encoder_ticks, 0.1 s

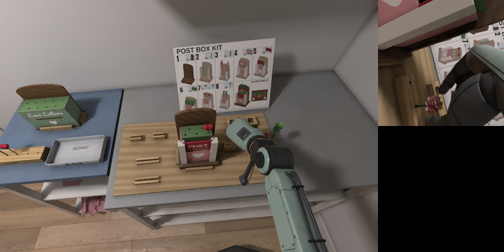R joints 15 -4 92 11 -36 -52, 596 -122 885, 31 -42 -85, 91 39 14, 26, tips 19 25 148, 19 88 150, 8 52 89, -13 48 79. Torso joints 815. Base. Camera 283 143 1506, 56 -12 -82, -28 -96 -5
2217,2004,3097,2170,1643,1459,26,19,25,148,19,88,150,8,52,89,-13,48,79,815,0,0,2048

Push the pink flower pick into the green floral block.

2217,2004,3077,2174,1665,1451,26,20,25,148,19,88,150,8,52,89,-13,48,79,815,0,0,2048
